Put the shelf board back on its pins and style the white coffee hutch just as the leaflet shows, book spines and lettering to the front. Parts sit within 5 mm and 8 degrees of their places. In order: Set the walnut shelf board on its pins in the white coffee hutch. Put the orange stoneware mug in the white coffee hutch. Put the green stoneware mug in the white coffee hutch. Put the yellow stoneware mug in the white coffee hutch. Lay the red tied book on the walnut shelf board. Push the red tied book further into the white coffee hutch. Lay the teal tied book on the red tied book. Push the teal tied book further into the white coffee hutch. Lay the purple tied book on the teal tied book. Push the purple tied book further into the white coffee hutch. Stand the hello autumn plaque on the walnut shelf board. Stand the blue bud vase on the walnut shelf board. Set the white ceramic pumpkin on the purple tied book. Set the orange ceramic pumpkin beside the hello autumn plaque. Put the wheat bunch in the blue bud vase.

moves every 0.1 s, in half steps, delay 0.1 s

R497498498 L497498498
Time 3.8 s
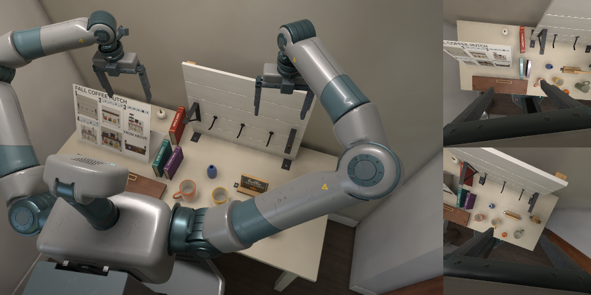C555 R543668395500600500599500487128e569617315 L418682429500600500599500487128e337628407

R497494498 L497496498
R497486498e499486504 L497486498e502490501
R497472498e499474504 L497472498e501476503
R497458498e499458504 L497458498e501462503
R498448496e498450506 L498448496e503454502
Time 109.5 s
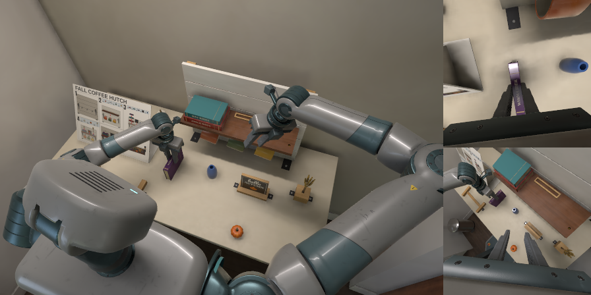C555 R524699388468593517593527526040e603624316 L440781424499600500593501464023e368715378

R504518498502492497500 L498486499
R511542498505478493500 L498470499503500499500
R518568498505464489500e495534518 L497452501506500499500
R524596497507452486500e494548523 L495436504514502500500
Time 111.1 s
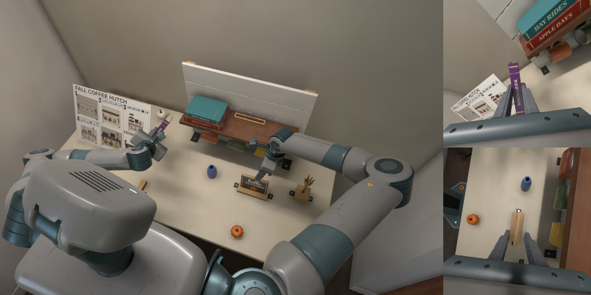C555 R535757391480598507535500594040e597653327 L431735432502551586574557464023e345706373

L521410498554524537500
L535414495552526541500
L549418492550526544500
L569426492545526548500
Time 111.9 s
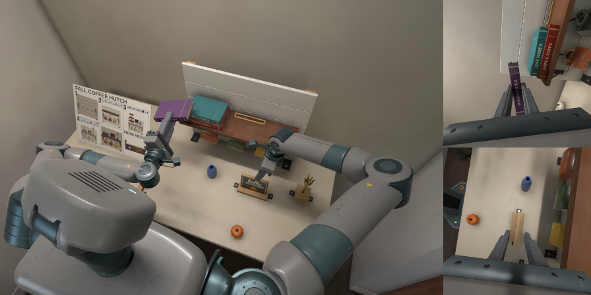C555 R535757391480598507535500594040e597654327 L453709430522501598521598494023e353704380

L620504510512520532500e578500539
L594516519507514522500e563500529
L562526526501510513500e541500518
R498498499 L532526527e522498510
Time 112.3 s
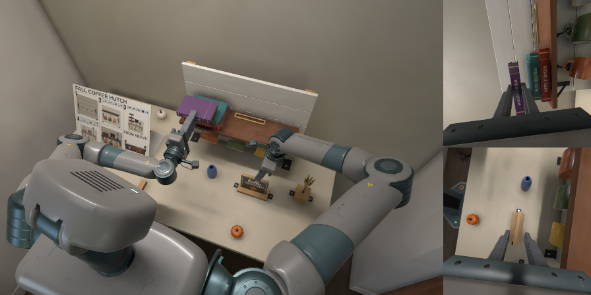C555 R536757391480598507535500594040e597654327 L474710433533499594501600501023e368704387

L514520522
L505512513
hold
hold
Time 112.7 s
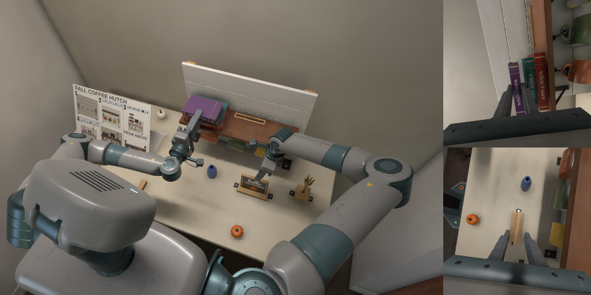C555 R535757392480598507535500594040e597654327 L477714437535500594500600500023e371704388

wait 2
L498496499503500499500
R499498497
R502498497
hold
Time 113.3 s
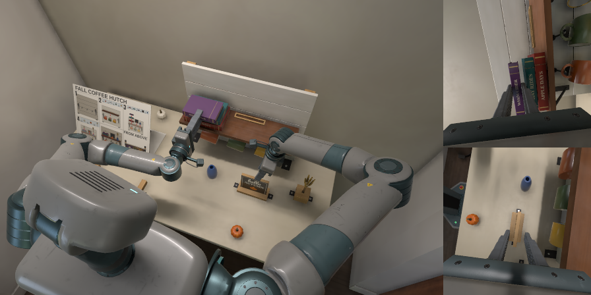C555 R535757392480598507535500594040e597654327 L477714437535500594500600500023e371704388

hold
hold
L498504499
L498510499
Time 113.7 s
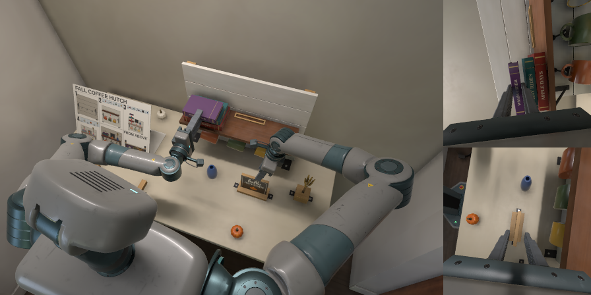C555 R536757391480598507535500594040e597654327 L477714437535500594500600500023e371704388

L500516500
L500516500
L498514499
L499510497
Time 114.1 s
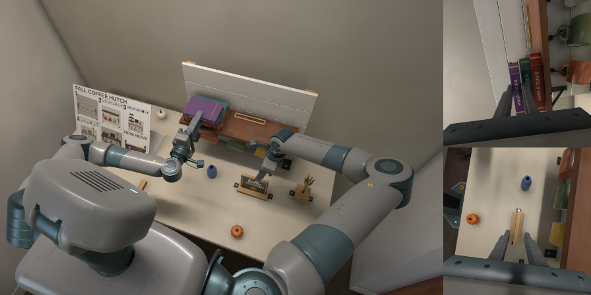C555 R536757391480598507535500594040e597654327 L477717438535500594500600500023e371706387

hold
L499500497500500500500
hold
hold
L499500497499500502510
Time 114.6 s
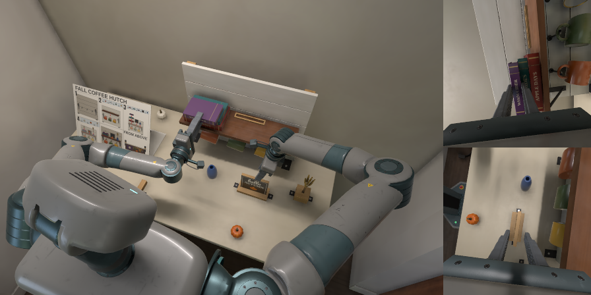C555 R536757391480598507535500594040e597654327 L477718438535500594500600500023e371706387

hold
hold
L498498499
L496498492
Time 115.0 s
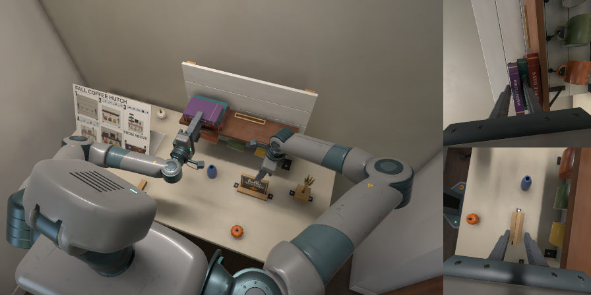C555 R536757391480598507535500594040e597654327 L477719437535500594500600500033e371706387

L492498480
L489494470
L486488464e492500497
L488480468501500498500
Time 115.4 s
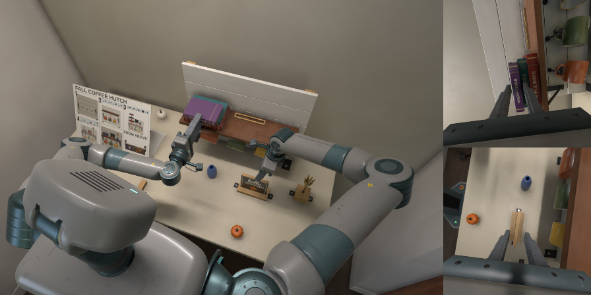C555 R536757391480598507535500594040e597654327 L476718434535500594500600500033e370707386

L493470478
L499470497
L506478516
L508490527500502500500
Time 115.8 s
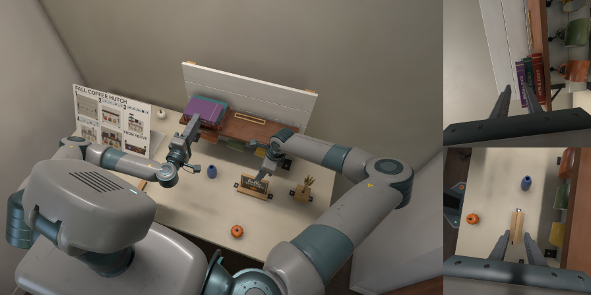C555 R536757391480598507535500594040e597654327 L475714431535500594500600500033e369706386

L510494531
L510496528
L510498524
L506498519
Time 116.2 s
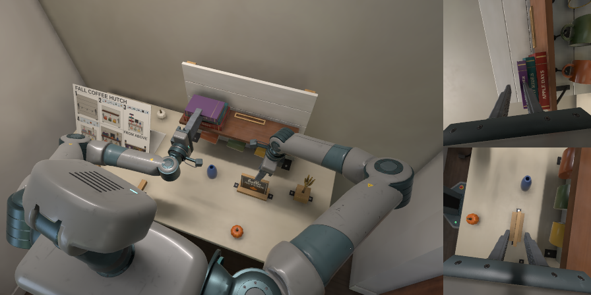C555 R536757391480598507535500594040e597654327 L477713437535500594500600500033e370704388

L505498513e508490510
L503498509
R498498499
hold
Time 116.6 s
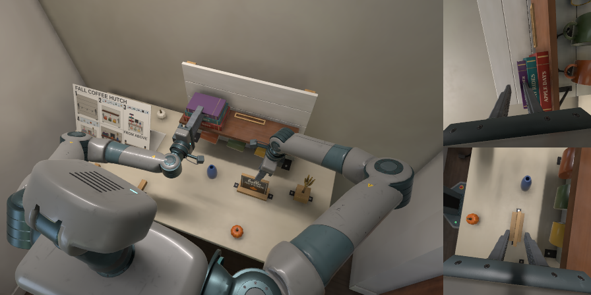C555 R536757391480598507535500594040e597654327 L478713440535500594500600500033e371703389

hold
hold
R497510498
R494524498
R490546500501500498500
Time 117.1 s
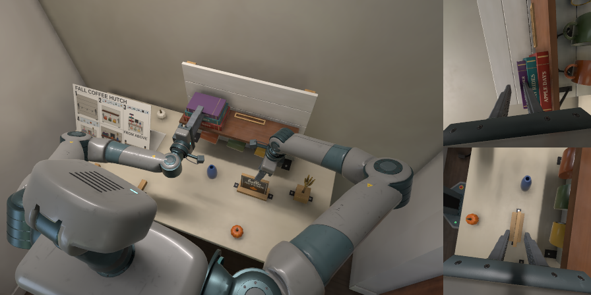C555 R536758391480598507535500594040e597654327 L478713440536500593500600500033e371703389

R488560504
R486566503
R486558503e479536517
R490542500
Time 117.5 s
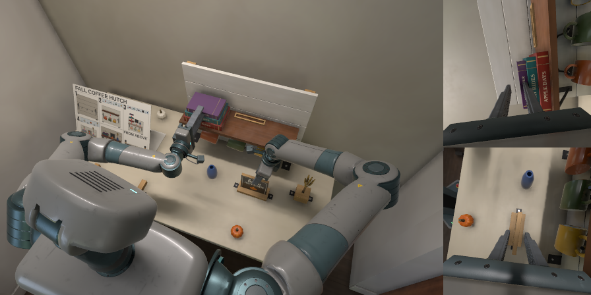C555 R533769392481598507535500594040e594661330 L478713440535500593500600500033e371703389

R493526500
R498512499
hold
hold
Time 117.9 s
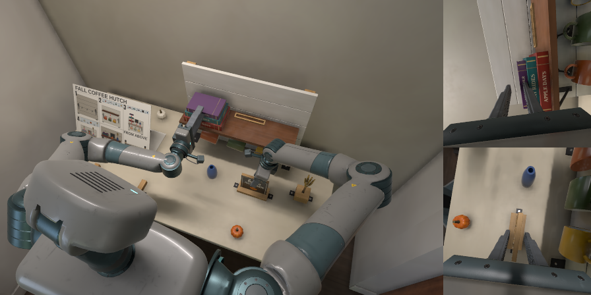C555 R533774393481598508535500594040e592664331 L478713440536500593500600500033e371703389

R498498499
hold
R498498499500500500460
hold
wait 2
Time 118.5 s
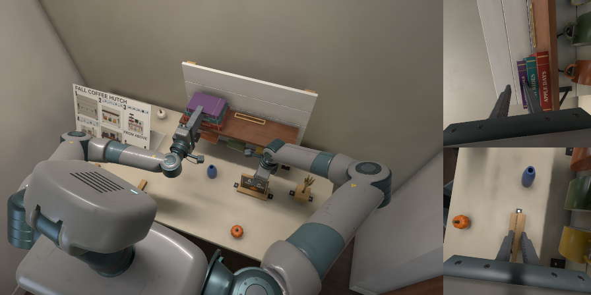C555 R532774393481598508535500594011e592664331 L478713440535500593500600500033e371703389

R499496497 L499498494
R499488497 L496498488
R499476497 L491498477
R498454499 L477502460
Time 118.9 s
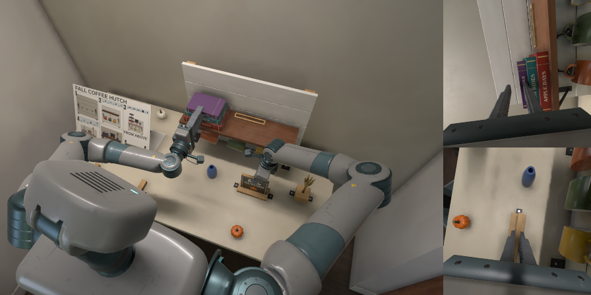C555 R532774393481598508535500594011e592664331 L478713439536500593500600500033e371703389

R496434499497498501500 L460506446501500498540
R487408501494498501500e502448508 L431518445503498499540e444504469
R479386505489496502500e494436515 L405530454502498497538e420494462
R473370511486496503500e487430523 L384544471e397482456
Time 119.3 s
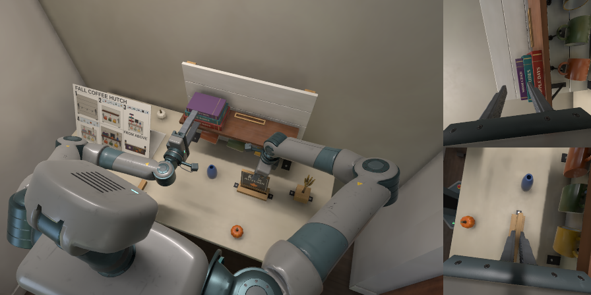C555 R532763393481598506535501594011e594658331 L471715431535500594501600500072e365705385

R471364514483494503500e481432528 L374554486501500498500e389474450
R472360522486494503500e475432529 L371560501e392464452
R475358529486496503500e468434532 L373564512e403458455
R479362541489496502500e463438533 L379562514499500502500e416456456
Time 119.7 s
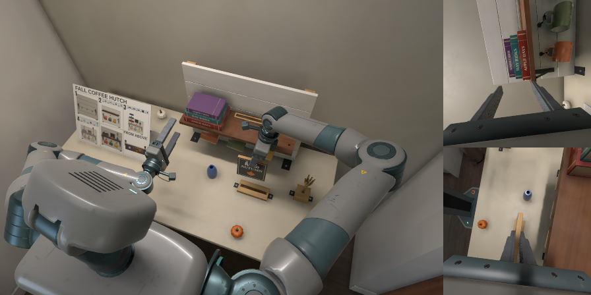C555 R527739396479598497532510594011e591644335 L449724428535499594502600501080e345701376

R482366551492498502500e456440535 L390558512e431460462
R486374566e449444538 L415544507
R491384579503500499500 L442530503501500503500
R498400598508502498500 L470512501
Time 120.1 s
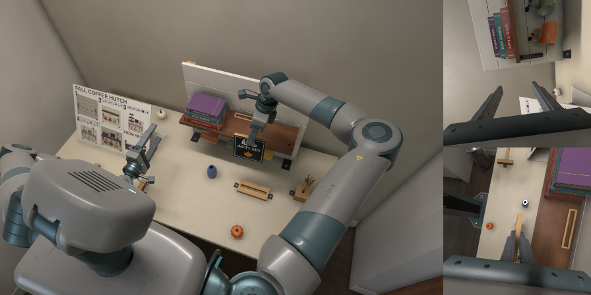C555 R524714405478597491530516594011e584633341 L428735431535499594501600500080e331694369

R503418612514504497500 L488504499
R508446622519506496500e431488547
R513472626522508496500e429498546
R516502611519506496500e433516544
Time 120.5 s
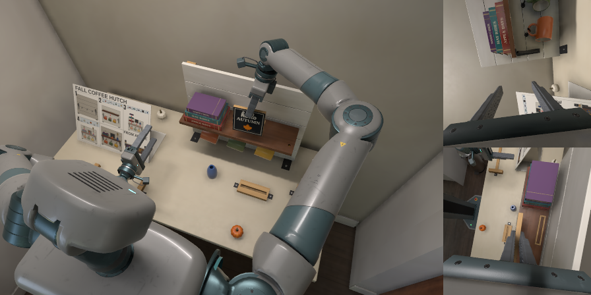C555 R524699425479598497532509594011e573627349 L424737432535499594500600501080e329692368

R519524589514506497500e439530538
R518536559
R515540535
R510532514 L502496497500500500500
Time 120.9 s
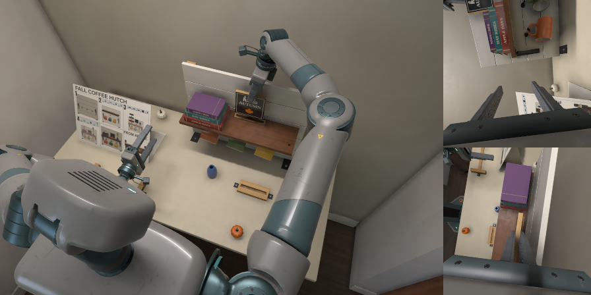C555 R526701443480598506535501594011e562631356 L424737432535499594500600501080e329693368

R505522503
hold
R502504497
hold
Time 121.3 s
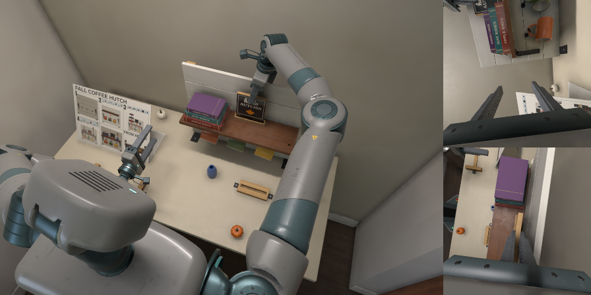C555 R527706446481598507535500594011e560634357 L425737431535500594500600500080e329693368

hold
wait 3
L502496497
R502496494
hold
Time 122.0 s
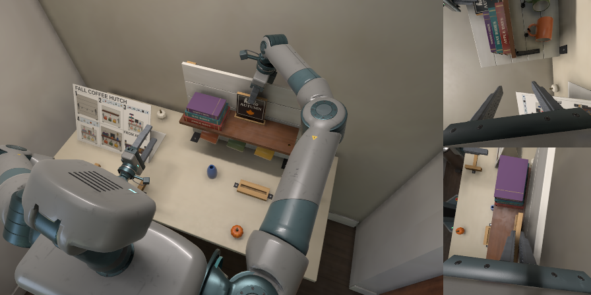C555 R527706446481598507535500594011e561634357 L425737431535500594500600500080e329693368

R503496495
hold
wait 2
R501500496
R501502496
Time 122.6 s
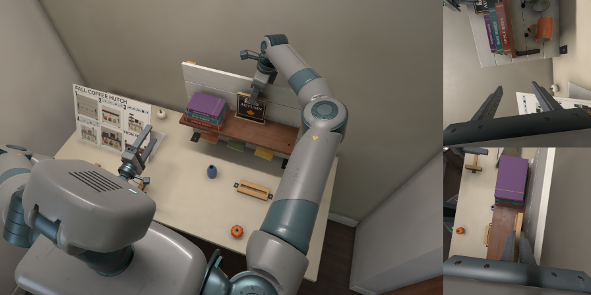C555 R528706445481598507535500594011e561634357 L425737431535500594500600500080e329693368

R499506497
R501508498501500498500
R501510498
R502510497
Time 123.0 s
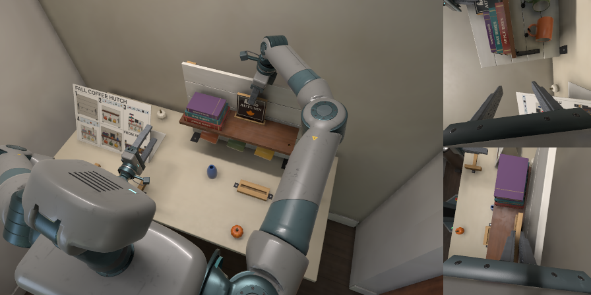C555 R528708446481598507535500594011e561635357 L425737431535500594500600500080e329693368

R501510496
R502510494
R501510496
R501510496
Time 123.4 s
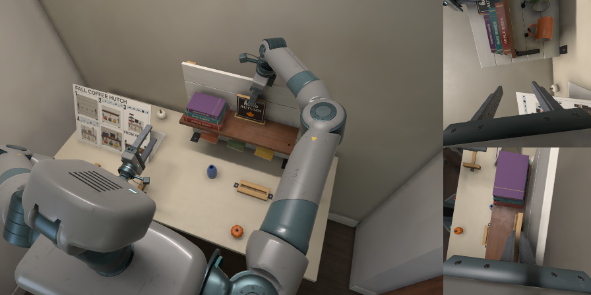C555 R528710446481598507535500594011e561636357 L425737431535500594500600500080e329693368

R502510497
R502508497
R502504497
hold
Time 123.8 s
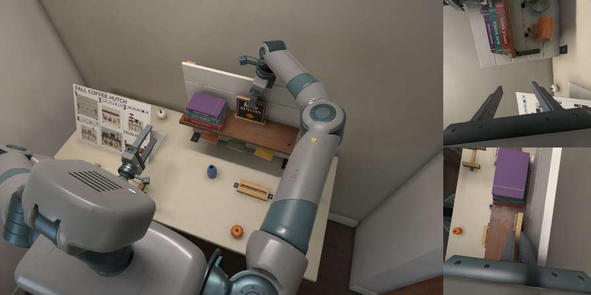C555 R528712446481598507535500594011e561638358 L425737431535500594500600500080e329693368

hold
R502498497500500500500
hold
hold
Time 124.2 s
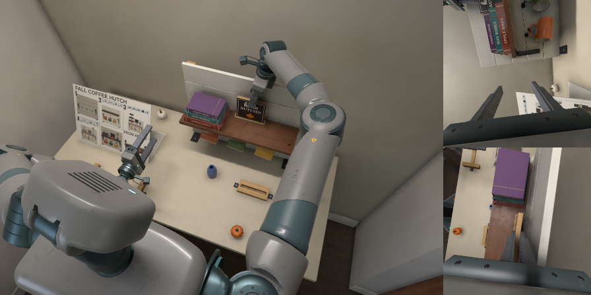C555 R528712446481598508535500594011e561638358 L425737431535500594500600500080e329693368

R501498496
hold
hold
hold
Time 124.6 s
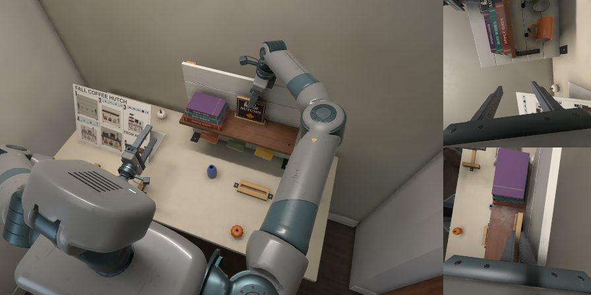C555 R528712446481598508535500594011e561638357 L425737431535500594500600500080e329693368

hold
R502498497500500500510
R502498497500500500509
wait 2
R501496496
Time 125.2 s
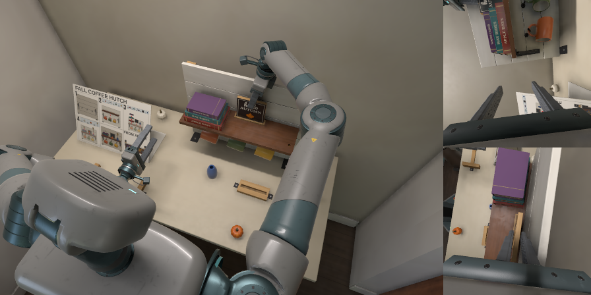C555 R528712446481598507535500594020e561638358 L425737431535500594500600500080e329693368

R502490494
R505482493
R507462490
R506446485
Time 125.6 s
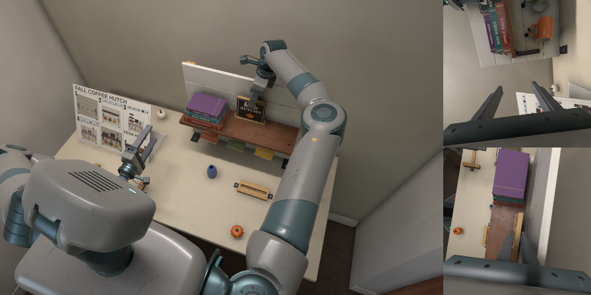C555 R528711445481598508535500594020e561637357 L425737431535500594500600500080e329693368

R493436468501504498500
R475438451501508498540
R452448428502514497540e539444468
R435464411502518497540e534440468
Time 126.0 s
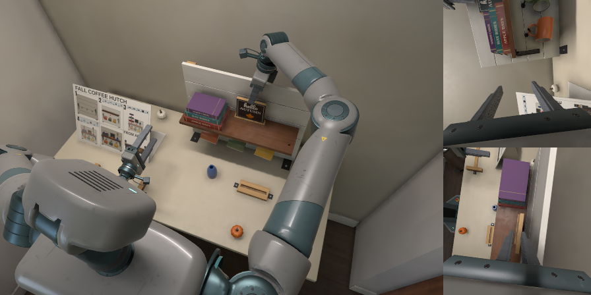C555 R527701441482598509538499593022e566630354 L425737432535500594500600500080e329693368

R422486398501524496525e529448469
R419504395502528497500e520462478
R420530401504530498500e508476488
R426554410503532499500e498492499
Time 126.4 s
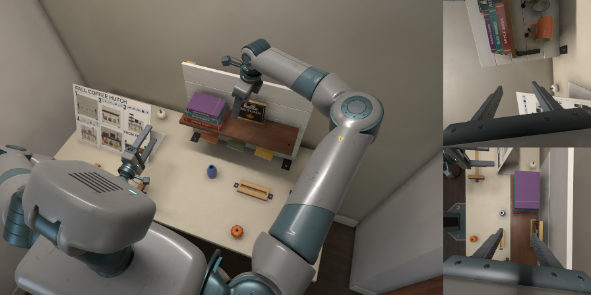C555 R513697425487598513550495586078e572620347 L425737431535499594500600501080e329693368

R435578421503534502500e489508509
R443596434503536502500
R453612448504536505500
R461620461504536505500
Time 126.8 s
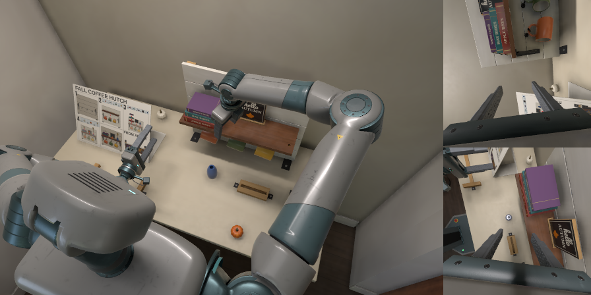C555 R500710410491598519568492573078e571619348 L425737431535500594500600500080e329693368

R468628473505536506500
R472630481505536506500e471584531
R476632489504538508500e472592527
R479632495504538508500
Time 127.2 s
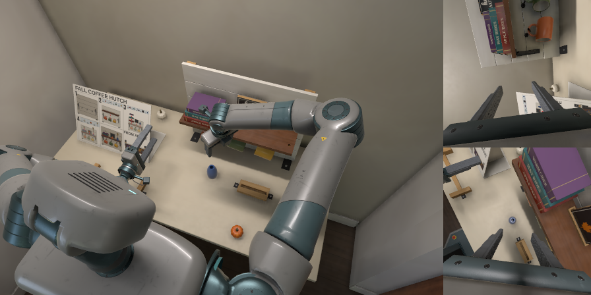C555 R494733405493597524583493555078e567632354 L425737431535500594500600500080e329693368

R477630501505542511500
R477626506505544511500
R477614509505540511500e467610506
R480598511504532508500
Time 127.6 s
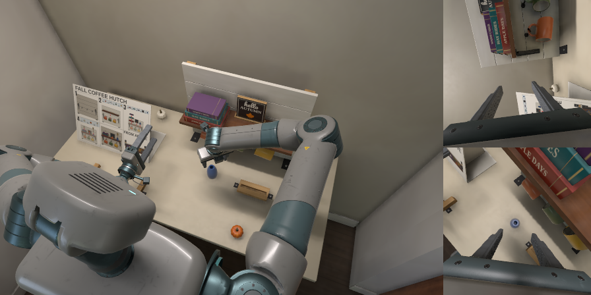C555 R489758406494596528595497532078e562652357 L425737431535500594500600500080e329693368

R486568510504520505500
R493544507503510502500
R499520504
hold
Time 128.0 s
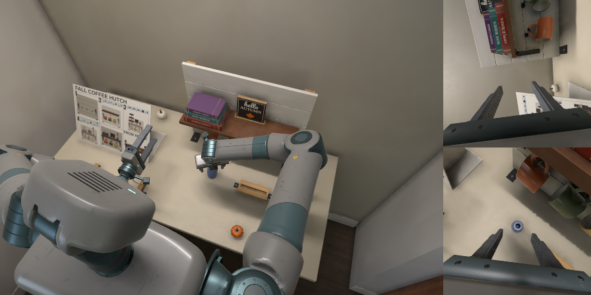C555 R486773408495595530599500517078e557666357 L425737431535500594500600500080e329693368

hold
R502498497500500500500
hold
hold
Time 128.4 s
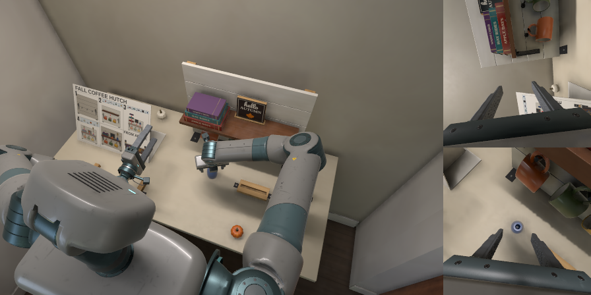C555 R486774408495595531599500517078e557667357 L425737431535500594500600500080e329693368

R499506502
R498520506
R496540512
R496558517e470540501
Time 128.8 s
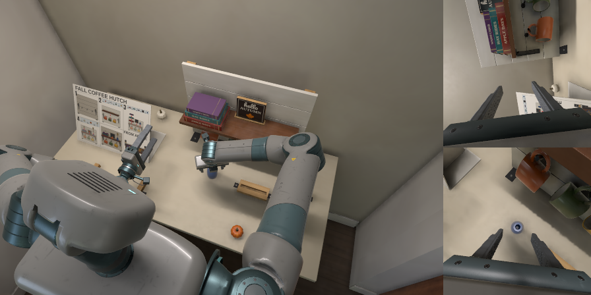C555 R486775409495595531599500516078e556668357 L425737431535500594500600500080e329693368

R497568522e462546503
R497570522
R496564519 L502498497
R498554513
